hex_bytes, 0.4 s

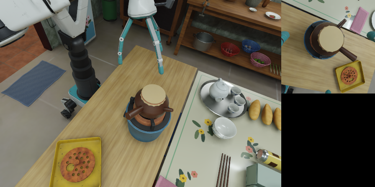R 58 381 438, 21 94 -27, -58 -11 -81, 175, tips 0 -96 200, 83 49 200, -84 49 200. Camera 1539, 7 80 60, 100 -9 0

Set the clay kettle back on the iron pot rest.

8018027F4800800800000800800800800800800800800800
